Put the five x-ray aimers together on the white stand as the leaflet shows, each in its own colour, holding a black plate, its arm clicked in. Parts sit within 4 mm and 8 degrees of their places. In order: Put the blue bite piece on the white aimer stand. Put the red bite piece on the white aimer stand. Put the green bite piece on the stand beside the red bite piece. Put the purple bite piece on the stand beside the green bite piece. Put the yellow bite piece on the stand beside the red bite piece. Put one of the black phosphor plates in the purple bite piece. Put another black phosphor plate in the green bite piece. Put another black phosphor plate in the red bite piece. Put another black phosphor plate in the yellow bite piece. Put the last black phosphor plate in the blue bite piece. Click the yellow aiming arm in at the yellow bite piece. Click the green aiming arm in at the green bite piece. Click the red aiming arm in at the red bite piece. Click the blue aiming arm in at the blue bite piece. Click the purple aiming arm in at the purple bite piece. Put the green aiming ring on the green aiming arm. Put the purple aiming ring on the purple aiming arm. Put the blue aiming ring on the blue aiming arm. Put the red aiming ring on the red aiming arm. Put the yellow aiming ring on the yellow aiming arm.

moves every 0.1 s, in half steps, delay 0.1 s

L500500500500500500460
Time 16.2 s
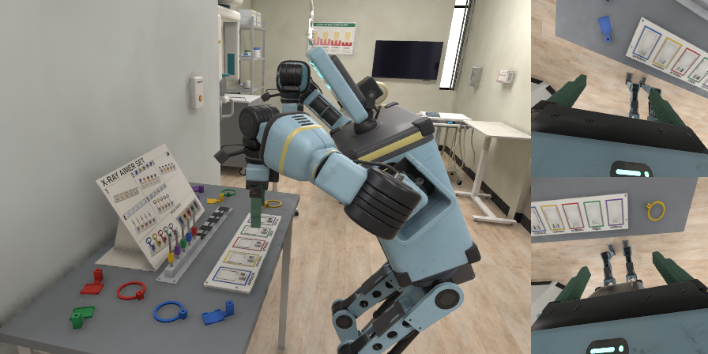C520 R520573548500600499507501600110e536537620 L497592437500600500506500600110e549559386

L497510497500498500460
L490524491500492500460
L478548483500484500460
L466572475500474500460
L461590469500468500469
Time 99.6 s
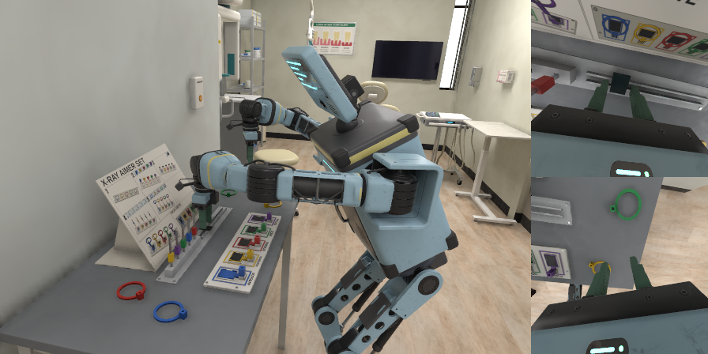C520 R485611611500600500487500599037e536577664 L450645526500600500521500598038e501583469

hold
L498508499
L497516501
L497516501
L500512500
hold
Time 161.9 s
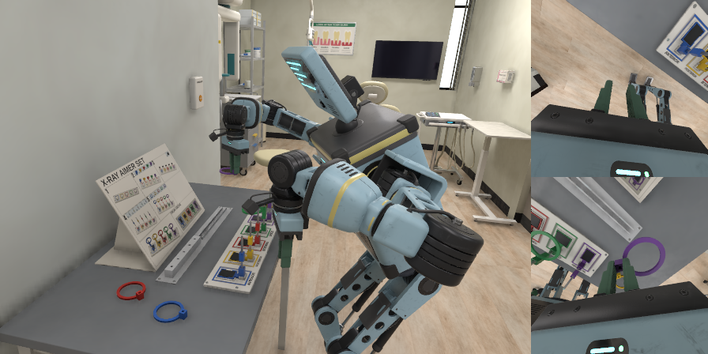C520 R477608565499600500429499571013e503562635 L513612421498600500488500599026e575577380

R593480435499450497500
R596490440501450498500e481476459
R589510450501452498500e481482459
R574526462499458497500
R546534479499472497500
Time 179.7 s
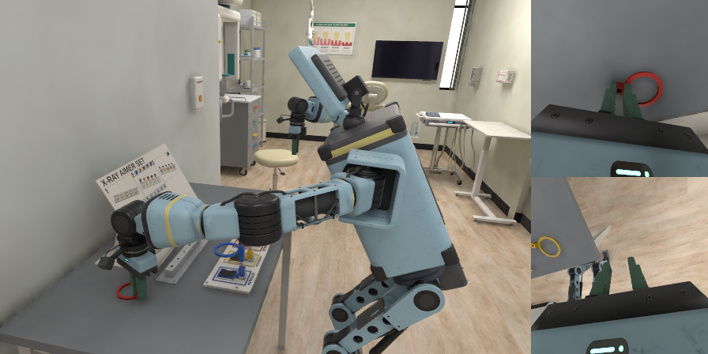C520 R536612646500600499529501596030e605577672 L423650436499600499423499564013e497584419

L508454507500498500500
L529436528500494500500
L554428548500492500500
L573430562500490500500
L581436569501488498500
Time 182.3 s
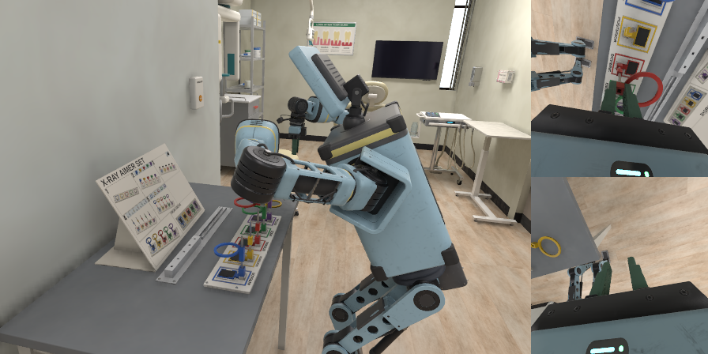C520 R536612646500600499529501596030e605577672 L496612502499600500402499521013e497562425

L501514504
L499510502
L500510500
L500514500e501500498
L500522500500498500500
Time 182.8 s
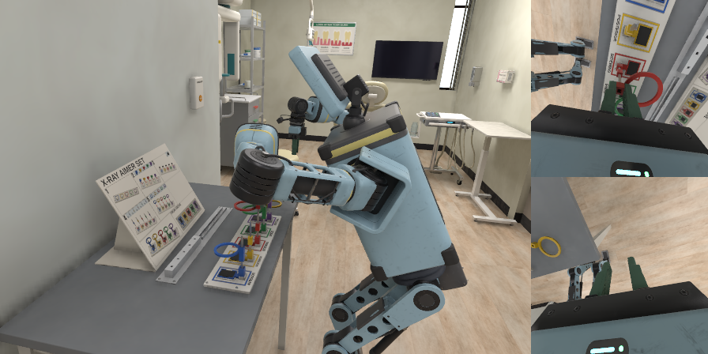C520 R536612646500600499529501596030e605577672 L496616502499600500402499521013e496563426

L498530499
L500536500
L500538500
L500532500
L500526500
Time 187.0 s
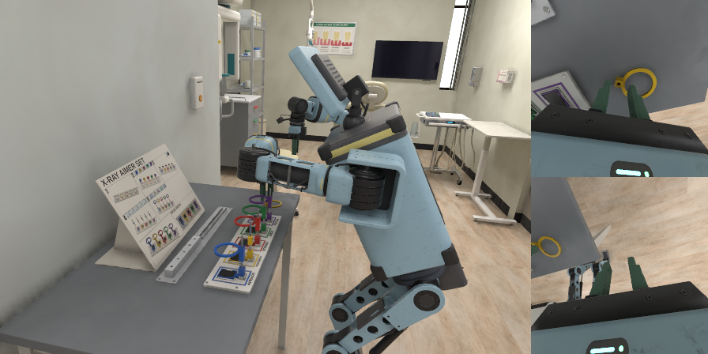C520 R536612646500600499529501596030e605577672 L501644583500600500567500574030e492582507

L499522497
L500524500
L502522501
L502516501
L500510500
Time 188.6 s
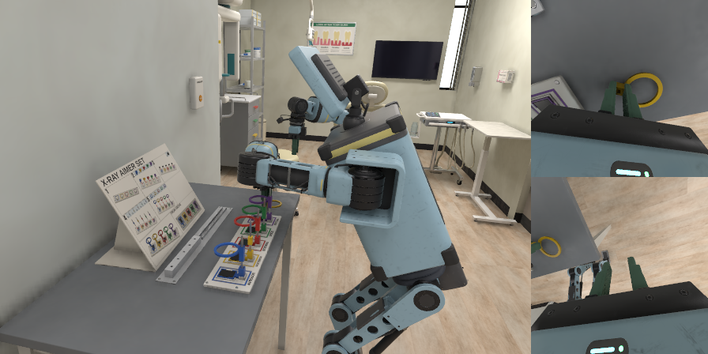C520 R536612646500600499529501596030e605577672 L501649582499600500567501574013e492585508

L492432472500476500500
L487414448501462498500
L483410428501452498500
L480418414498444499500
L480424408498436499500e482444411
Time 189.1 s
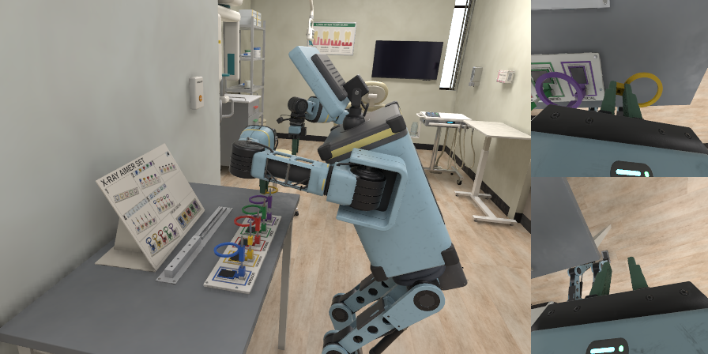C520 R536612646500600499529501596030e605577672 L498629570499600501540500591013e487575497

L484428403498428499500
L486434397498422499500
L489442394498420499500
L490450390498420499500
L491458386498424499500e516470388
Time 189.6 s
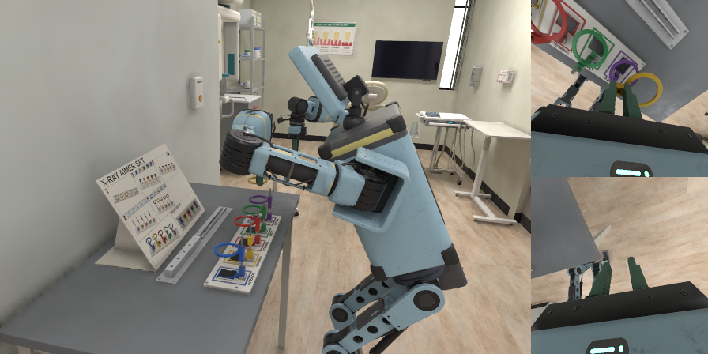C520 R536612646500600499529501596030e605577672 L495611542499600500471500596013e485562470

L492466383500428500500e525476380
L494474379500434500500e531490378
L492482378499442497500e539500380
L490490376499446497500
L490496377498450499500
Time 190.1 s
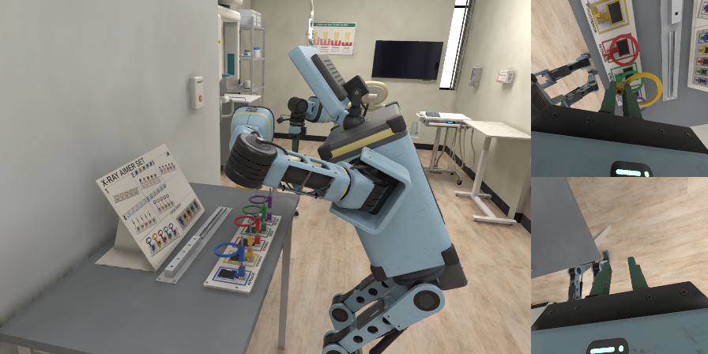C520 R536612646500600499529501596030e605577672 L493603510499600500421499561013e492558437

L489504379498454499500
L490520390500456500500
L492534405500460500500
L493538441498474499500e539524454
L496534478498486499500
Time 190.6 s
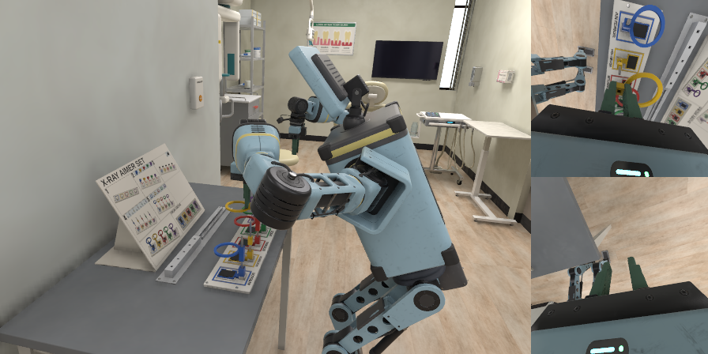C520 R536612646500600499529501596030e605577672 L491608481500600501403499524013e508568409

L499520497
hold
L500502500
hold
hold
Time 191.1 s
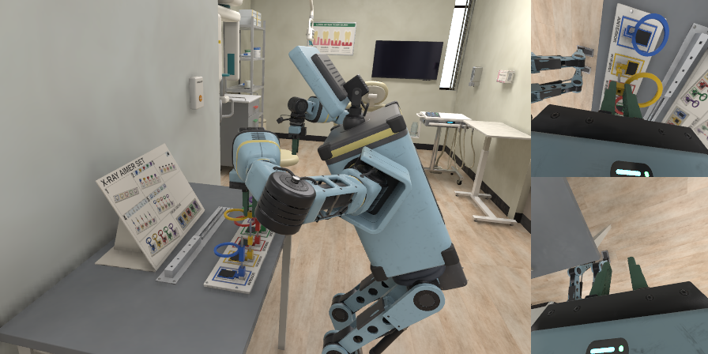C520 R536612646500600499529501596030e605577672 L491612480500600500402500521013e510570407

hold
L499510502
L501518503
L502520501
L500518500
L500524500
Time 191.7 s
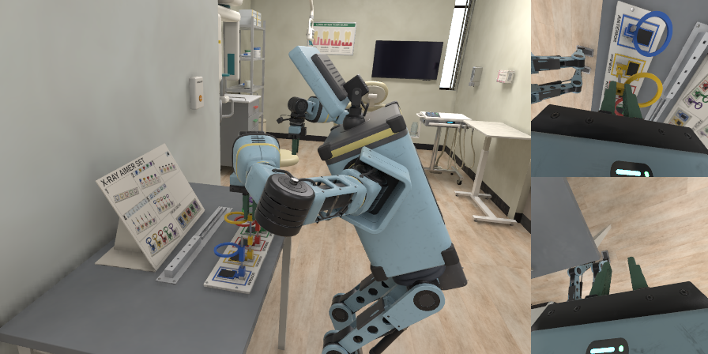C520 R536612646500600499529501596030e605577672 L491615480500600500402500521013e510571407

L500532500
L500536500
L500536500
L500532500
L500526500
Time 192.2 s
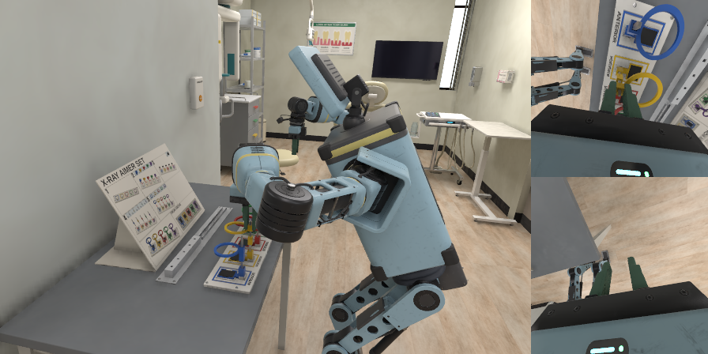C520 R536612646500600499529501596030e605577672 L491624480500600500402500521013e510574406

L500516500
L500508500
L500504500
hold
hold
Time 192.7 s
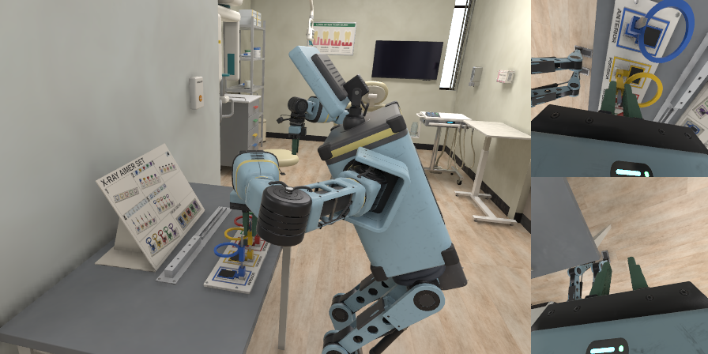C520 R536612646500600499529501596030e605577672 L491628480500600500402500521013e510576406

L500502500500500500517
hold
hold
hold
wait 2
L501484498
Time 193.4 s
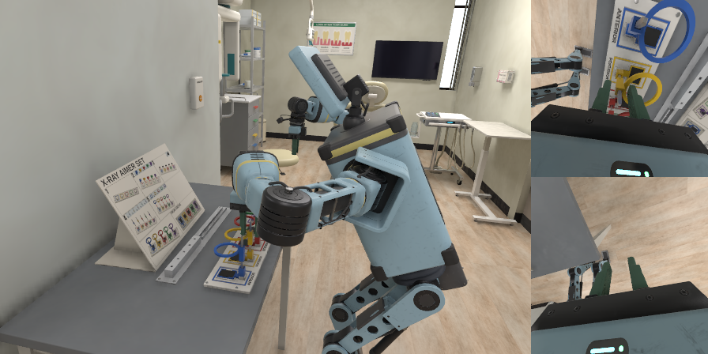C520 R536612646500600499529501596030e605577672 L491628480500600500402500521030e510576406

L498468493500496500500
L492458470500486500500
L482450444500474500500
L466448429500464500500
L452450426500458500500
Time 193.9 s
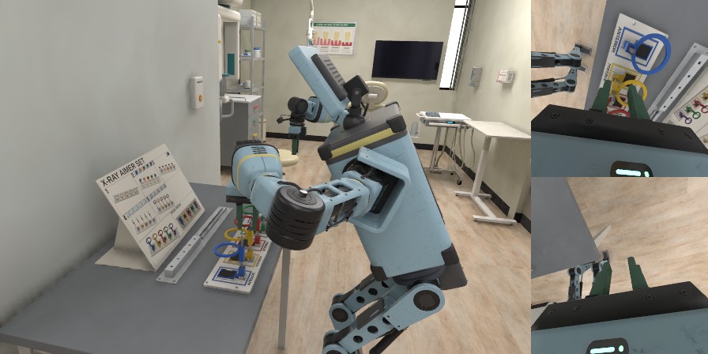C520 R536612646500600499529501596030e605577672 L488618471499600500400499506030e515575402

L456468445498466499500
L469486465497480501500
L482498484497492501500e505496497
Le502490501
hold
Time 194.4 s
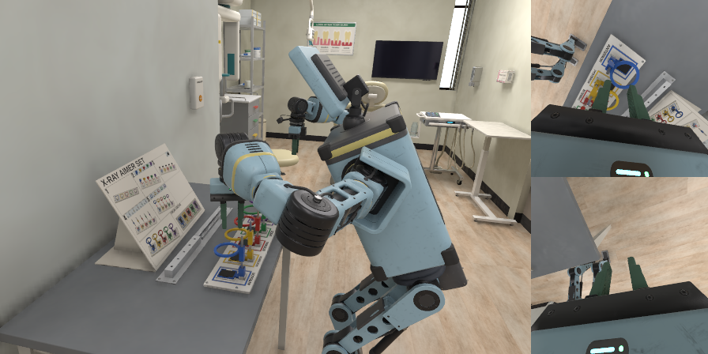C520 R536612646500600499529501596030e605577672 L480612460500600500401499485030e520575398

L499500502500500500500
L500500500
hold
hold
hold
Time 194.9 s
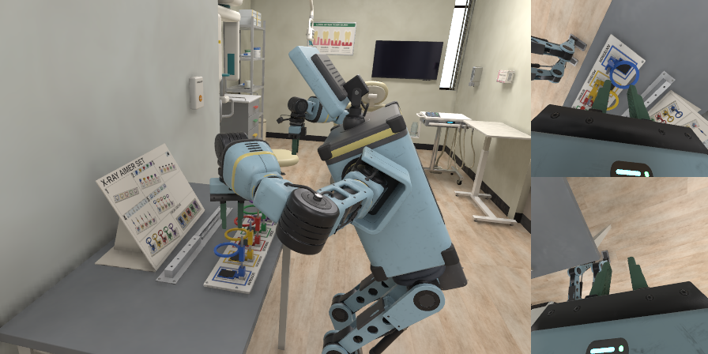C520 R536612646500600499529501596030e605577672 L480612460500600500401499485030e520575398

hold
hold
hold
hold
hold
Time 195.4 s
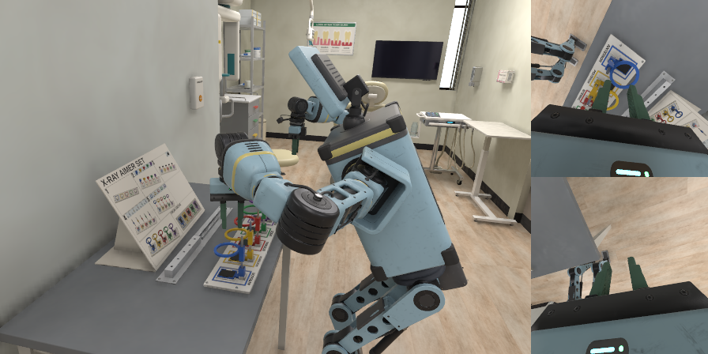C520 R536612646500600499529501596030e605577672 L480612460499600500401499485030e520575398

done
